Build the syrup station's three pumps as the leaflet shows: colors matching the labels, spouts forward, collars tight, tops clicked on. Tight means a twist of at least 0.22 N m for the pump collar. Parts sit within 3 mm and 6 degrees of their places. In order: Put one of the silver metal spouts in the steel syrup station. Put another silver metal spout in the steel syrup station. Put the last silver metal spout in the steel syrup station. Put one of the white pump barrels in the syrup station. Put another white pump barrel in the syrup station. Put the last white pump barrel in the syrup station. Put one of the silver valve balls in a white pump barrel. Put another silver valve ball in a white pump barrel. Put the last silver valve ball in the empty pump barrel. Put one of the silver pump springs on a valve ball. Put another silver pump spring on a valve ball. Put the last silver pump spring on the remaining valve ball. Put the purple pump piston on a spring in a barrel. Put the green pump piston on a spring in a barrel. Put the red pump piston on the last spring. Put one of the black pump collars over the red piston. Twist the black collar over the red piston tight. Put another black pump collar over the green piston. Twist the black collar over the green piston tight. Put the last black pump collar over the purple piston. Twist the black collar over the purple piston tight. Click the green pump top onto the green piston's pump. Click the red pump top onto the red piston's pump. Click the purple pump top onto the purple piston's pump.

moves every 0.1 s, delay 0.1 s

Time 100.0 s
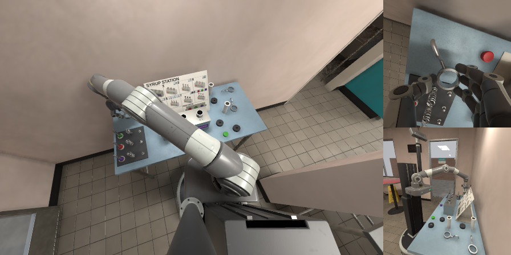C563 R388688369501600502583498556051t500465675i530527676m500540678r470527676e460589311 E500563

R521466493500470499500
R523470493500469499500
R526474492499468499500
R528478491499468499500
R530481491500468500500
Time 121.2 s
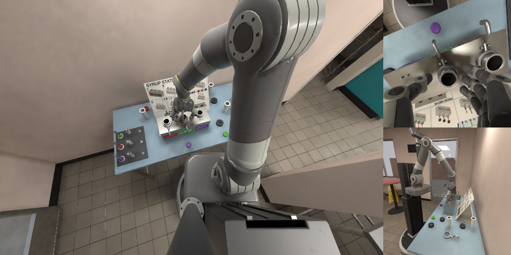C563 R488673354495600500401495512069t500453676i530544678m500545678r470544678e529530301 E500563

R505472502500509500500
R511474505499517500500t500498500i500503500m500501500r500503500
R522482510499525500500
R530491513499530500500i500502500r500502500
R532499514500533500500m500501500
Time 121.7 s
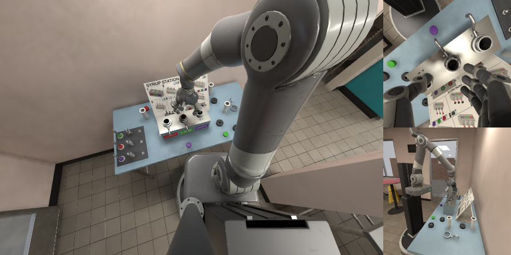C563 R496660357495600502409495542070t500452676i530546678m500545678r470546678e532526290 E500563

R531504514500535500500
R529505513499535499500
R528506513499536499500
R527506512500536500500
R527505512500536500500
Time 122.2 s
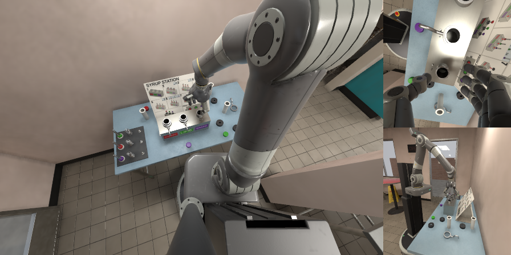C563 R512662364497600503457496590071t500452676i530546678m500546678r470546678e534526292 E500563

R527505512500536499500
R526505512500537499500
R525505511500537500500
R526505511500537500500
R526505512500536499500
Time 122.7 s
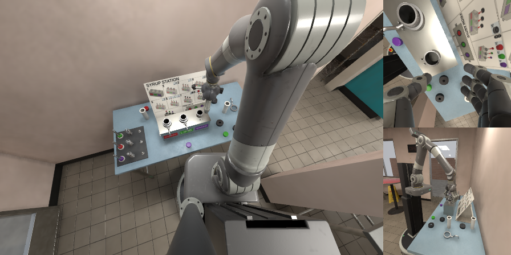C563 R527665371500600503527497596071t500452676i530546678m500546678r470546678e535528297 E500563

R526505512500536499500
R526505512500537500500
R527505512500537500500
R528506512500536500500
R528506513500535500500
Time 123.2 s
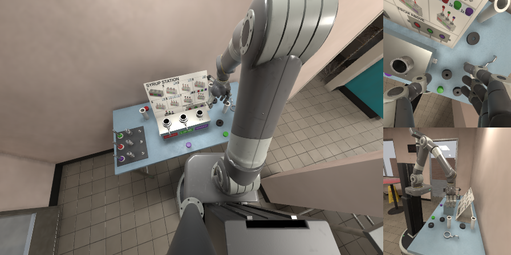C563 R542668377502600502584498555071t500452676i530546678m500546678r470546678e535531304 E500563

R530506514500535500500
R531506514500534500500
R533506515500533500500
R537507517500530500500
R543509519500523499500
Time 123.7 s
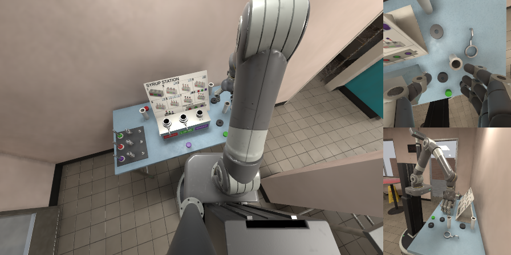C563 R560672385501600500600499491071t500452676i530546678m500546678r470546678e536536314 E500563

R546512520500514499500
R547518521501506500500
R541525518
R527535512
R512539506
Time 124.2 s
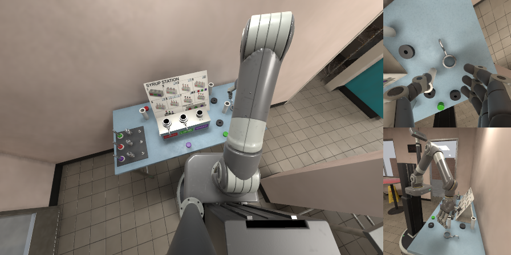C563 R583682396501600499596498472071t500452676i530546678m500546678r470546678e544548329 E500563

R503538502
R500531500
R499521499
R499511499
R499504500
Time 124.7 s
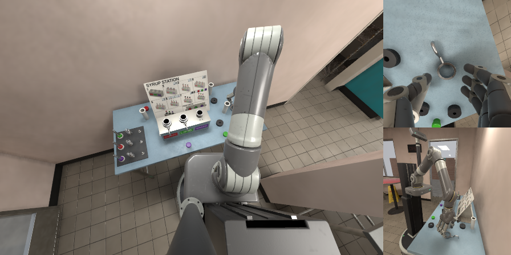C563 R585699396502600499596498473071t500452676i530546678m500546678r470546678e548559338 E500563

R499501500500500500500
hold
R500500500
R500502500
R501506499500498499500
R501512499500497499500
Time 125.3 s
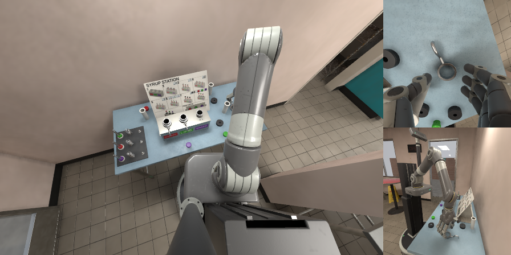C563 R585700397502600499596498473071t500452676i530546678m500546678r470546678e548560338 E500563

R500517499500498500500
R500518500
R500515500
R500510500t500507500i500493500m500493500r500493500
R500505500t500512500i500488500m500488500r500488500
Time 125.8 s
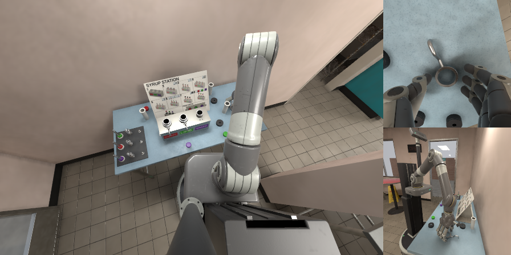C563 R585708396502600499597498476071t500452676i530546678m500546678r470546678e550564341 E500563

R500502500t500512500i500488500m500488500r500488500
Rt500512500i500489500m500489500r500489500
Rt500503500i500499500m500499500r500500499
Rt500508498i500499499m500496498r500499499
Rt500513496i500498498m500492497r500498499
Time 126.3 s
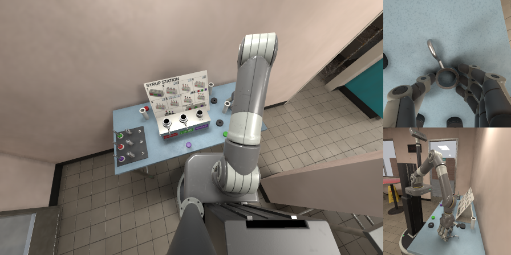C563 R585709396502600499597498476053t500461676i530533678m500538679r470533678e550565342 E500563

Rt500514496i500496498m500490497r500496499
Rt500514497i500494499m500486498r500494500
Rm500484498r500495500
Ri500496500r500496500
Rt500512497i500497500m500481497r500497499
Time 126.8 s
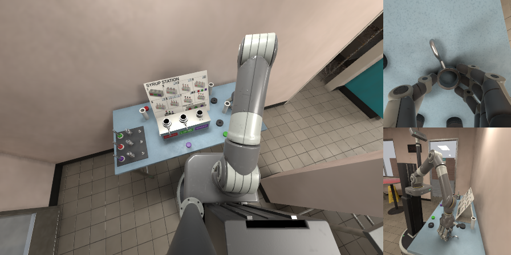C563 R585709396502600499597498476052t500466675i530529676m500541678r470529677e550565342 E500563

Rt500513497i500496500m500480497r500497500
hold
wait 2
R500494500
R500485500
R500471500
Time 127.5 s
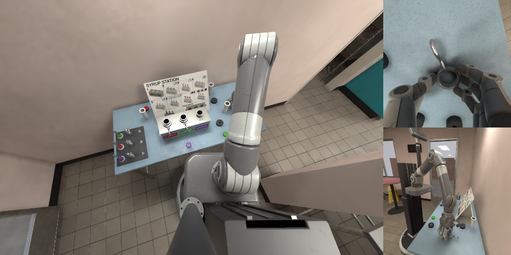C563 R586708396502600499597497476051t500465675i530526677m500540679r470526677e550565341 E500563

R498457500
R494447498
R491443495500499500500
R484446492499496500500
R479454489499491500500e491471469
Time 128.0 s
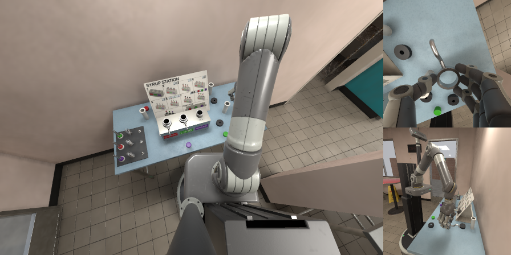C563 R582682395503600500597498477051t500465675i530526677m500540679r470526677e545550330 E500563

R476465488499481500500
R476474488499471500500
R474481488499466500500
R474485487499465500500
R475489488499464500500
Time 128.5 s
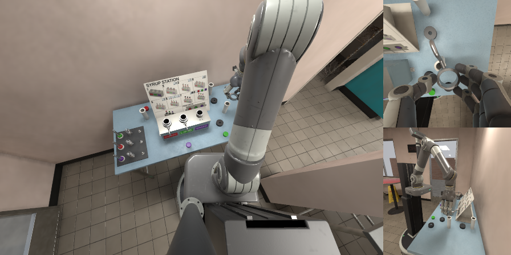C563 R569666388503600501597497524051t500465675i530526677m500540679r470526677e542537315 E500563

R477492488499464501500
R477494489499464501500
R477496489500463500500
R477497488500463500500
R478498488499464501500
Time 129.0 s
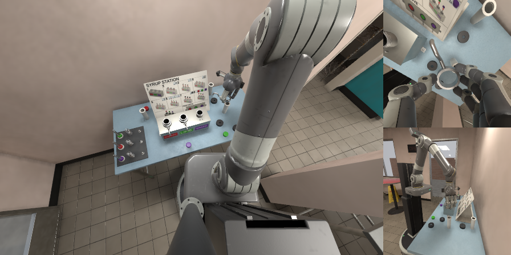C563 R556662382502600503557497582051t500465675i530526677m500540679r470526677e541531305 E500563

R479499489499464501500
R479500490500463500500
R478500489500463500500
R477499488499463500500
R478500489499463501500
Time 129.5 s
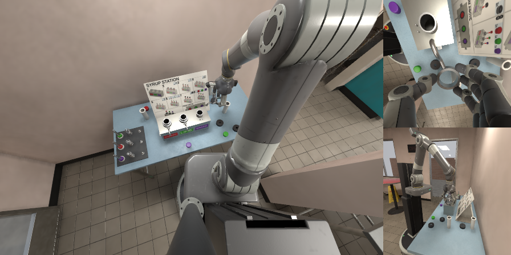C563 R543662376500600503489497599051t500465675i530526677m500540679r470526677e542529299 E500563

R477501489500464501500
R477500489500464500500
R476500488500464500500
R474501487500464501500
R474502487499465500500
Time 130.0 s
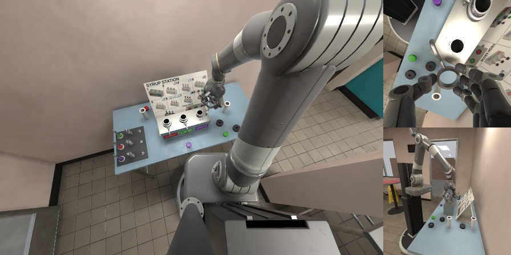C563 R530662369498600502426497567051t500465675i530526677m500540679r470526677e541527295 E500563

R474502487500468500500
R474503487500471501500
R478505489500477500500
R483507492500484500500
R489509495499491501500
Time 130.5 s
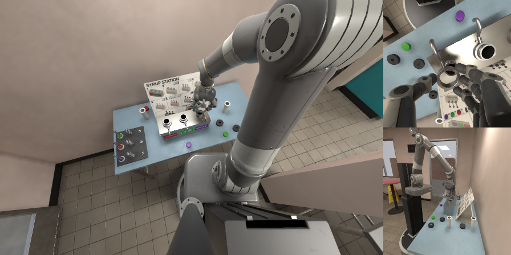C563 R516664363498600501402498519051t500465675i530526677m500540679r470526677e539527294 E500563

R496508498t500513497i500498499m500480495r500499499
R499505499500499500500
hold
hold
hold
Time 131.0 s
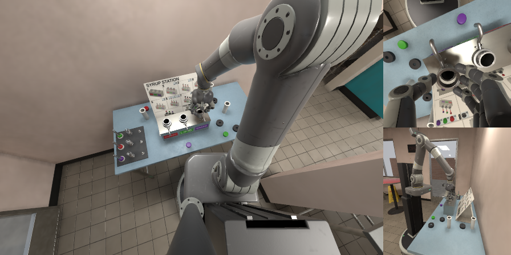C563 R514667362498600500401498513051t500465675i530526677m500539679r470526676e539527296 E500563

hold
R501502500499499501500
R501504501499498502500
R501505501499499502500
R500505500
R500505500
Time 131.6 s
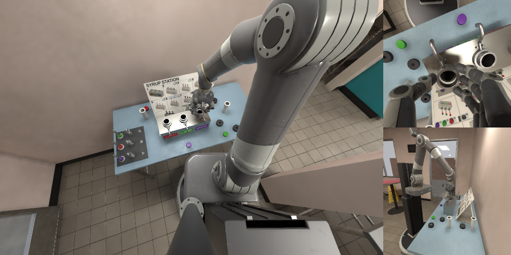C563 R515669362495600499401496512051t500465675i530526677m500539679r470526676e540528298 E500563

R500506500
R500506500
R500505499
R500505500
R500505500
